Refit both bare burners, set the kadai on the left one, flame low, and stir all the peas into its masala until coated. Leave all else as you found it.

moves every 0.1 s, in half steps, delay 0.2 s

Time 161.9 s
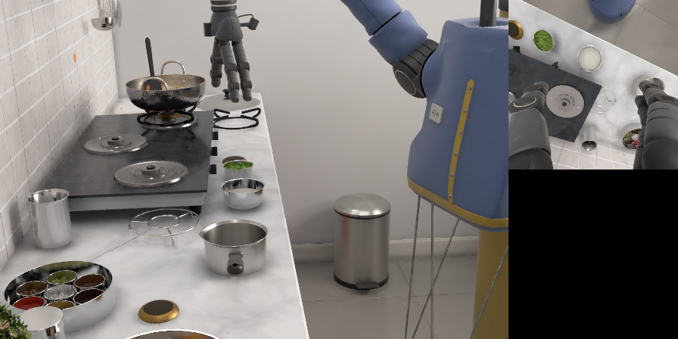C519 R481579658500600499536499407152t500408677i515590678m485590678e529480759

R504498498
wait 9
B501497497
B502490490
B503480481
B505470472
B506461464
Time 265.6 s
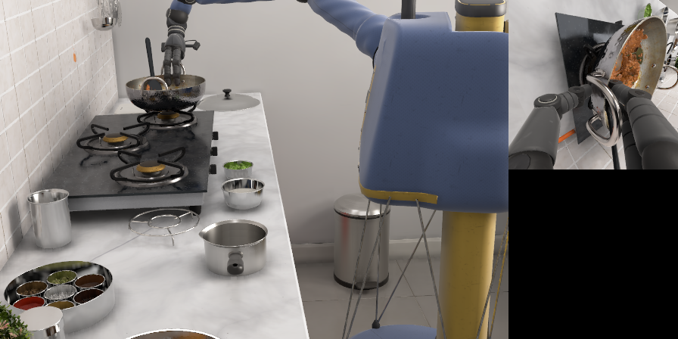C519 R427611838495578438493437422002t500487677i515511679m485512679e546538894

Rt500524488i500484492m500484492
Rt500531482i500477488m500477488
Rt500529483
hold
hold
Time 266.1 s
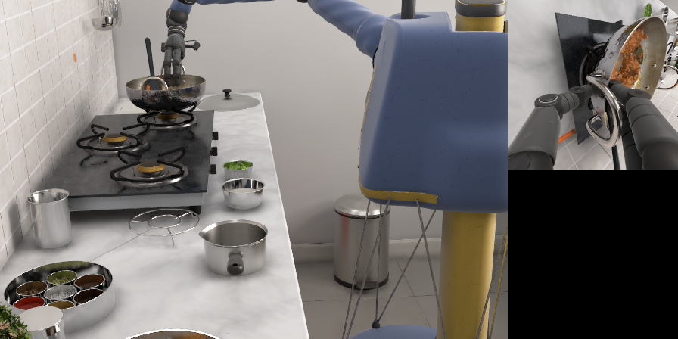C519 R427611838495578438493438422000t500490675i515510677m485510678e546538894

hold
hold
R501492497
hold
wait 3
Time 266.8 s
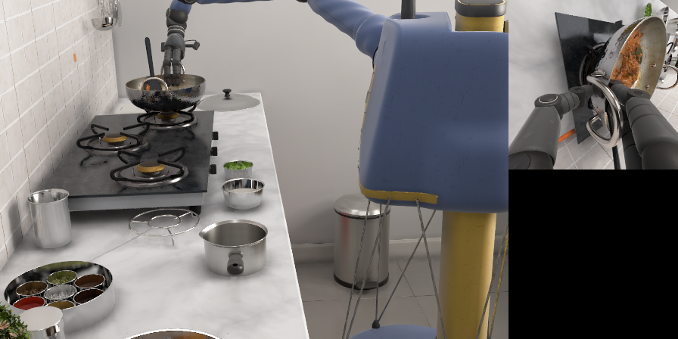C519 R427611838495578438493438422000t500490675i515510677m485510678e546538894

hold
R502496499494500501500
R502496499490500503500
R502496499487500502500
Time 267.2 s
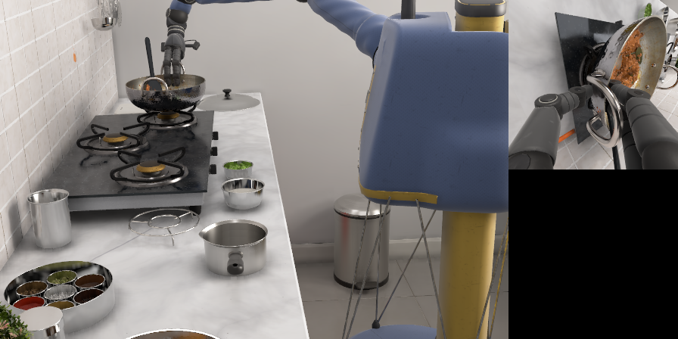C519 R427611838495578438493437422000t500489675i515510677m485510678e546538894

R504492498487500502500
R502490499487500502500
R502488499487500502500
R502482499489500501500
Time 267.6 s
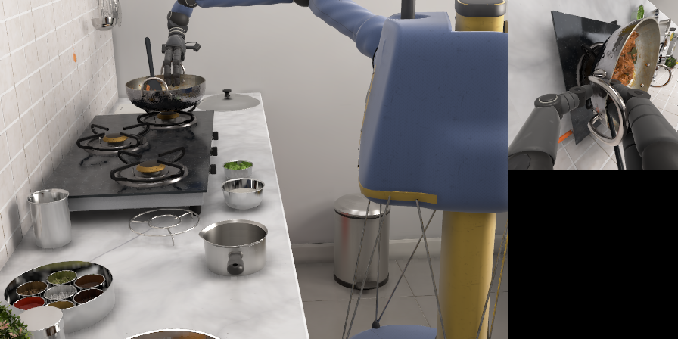C519 R427611838495573432494432427000t500489676i515510678m485510678e547542896

R502476499489502501500
R501470497
R503468496489500501500
R502460499486500502500
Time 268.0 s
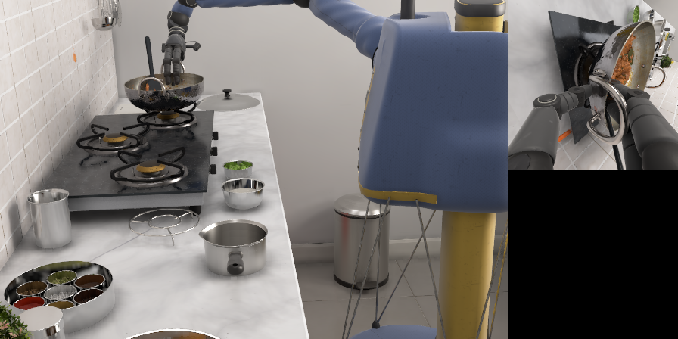C519 R427609838495571430493430429000t500488676i515509678m485508677e548543897

R502462499483500501500m500481490
R503468501483500501500
R502478499
R502484499
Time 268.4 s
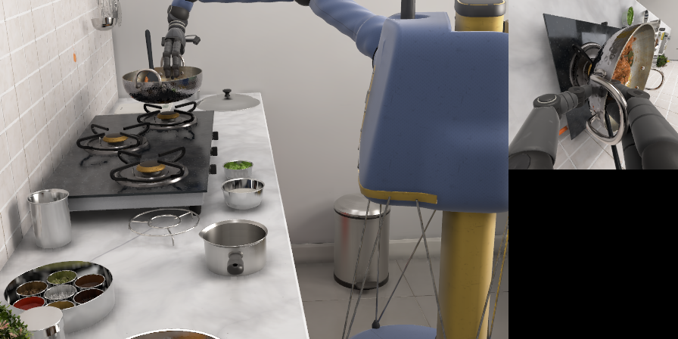C519 R427603838494570429494428431000t500487676i515509678m485508677e548541897

hold
R503490496486498502500
hold
hold
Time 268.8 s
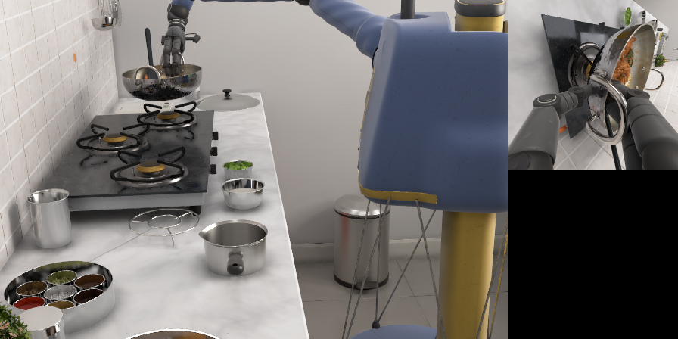C519 R427602838494569428494428431000t500487676i515509678m485508677e549541896

hold
R501490497487502502500
R502486486
R502480463488500503500e496500497
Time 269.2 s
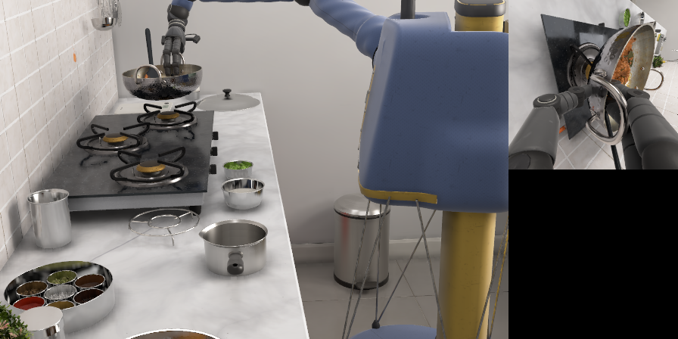C519 R427602838495568427494427432000t500487676i515509678m485508677e548541897

R503476437491498504500e494500496
R507472417e487520500
R505478409489500505500e484534503
R504484407488500503500e480534501
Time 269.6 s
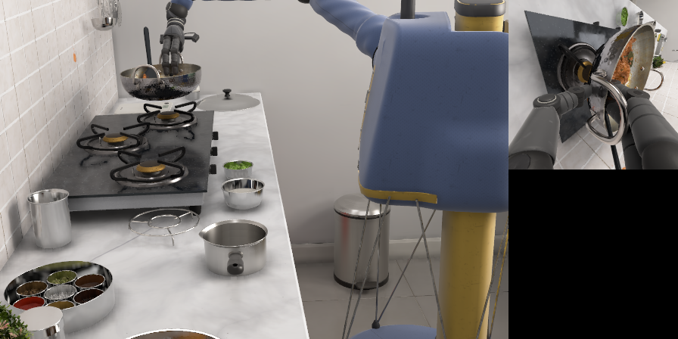C519 R427600829495569428495428431000t500487676i515509678m485508677e549539896

R504488403488500503500e475538499
R505490400487500504500e471540496
R505492400e471540494
R504492403486498502500e467540491
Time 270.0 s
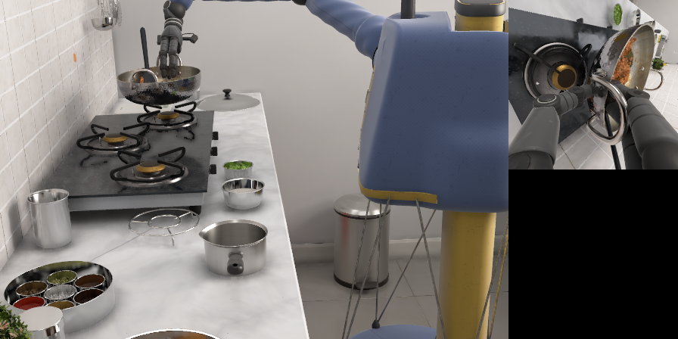C519 R427598808495570429496429430000t500487676i515509678m485508677e545541895

R506490402e464538489
R504492403e463538487
R504492403487500504500e462536485
R506494402e459538480
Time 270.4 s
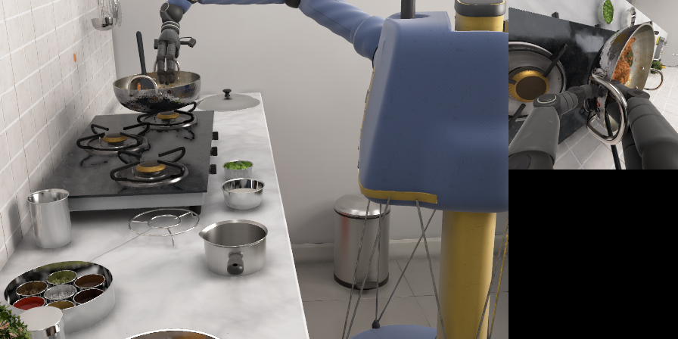C519 R428599787497570429497429430000t500487676i515509678m485508677e539542891

R506492402486500502500i500477488m500482491e459538480
R506492402484498503500e456536477
R504492403e454534473
R504492401e454534469
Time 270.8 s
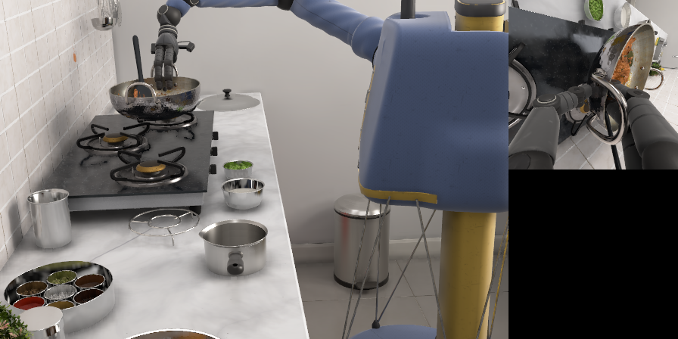C519 R428599767498570429498429430000t500487676i515509678m485508677e530544886

R504492403486500502500e452536465
R504492403e451534463
R504492403486500502500e452532461
R506492402e451532457
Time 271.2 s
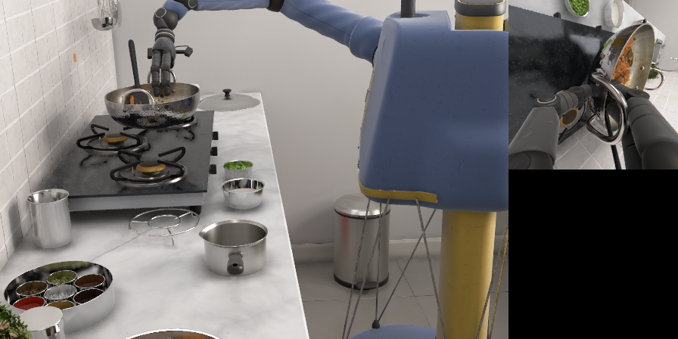C519 R429599746499570429499429430000t500487676i515509678m485508677e520544878

R506494406486500502500e453534458
R504498412e456536459
R504504425486500502500e460540464
R503504437e466538470
